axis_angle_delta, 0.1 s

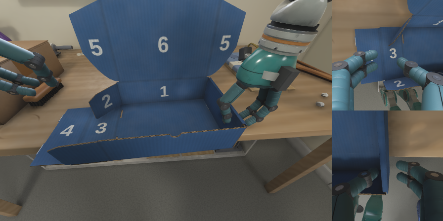R 403 -163 826, 0 6 -100, 13 -99 -6, 30, tips 0 -24 145, 12 22 147, -12 23 147. L 413 245 908, 41 -23 -88, -4 -97 23, 32, tips 0 25 145, 12 -25 146, -12 -25 146. Base. Head 0 42. Camera 191 0 1037, 74 0 -67, 0 -100 0

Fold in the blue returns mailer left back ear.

right position: 1.4 2.5 3.8; rotation: -0.89 0.00 -0.45 1.1; gripper: 4.0; thumb: 0.0 -0.5 0.0; index: 0.0 0.6 0.0; middle: 0.0 0.5 0.0
left position: 2.9 -1.0 -1.3; rotation: 0.57 -0.71 0.42 3.5; gripper: 3.4; thumb: 0.0 0.2 0.0; index: 0.0 -0.1 0.1; middle: 0.0 0.0 0.0
base: 0.0 0.0 0.0
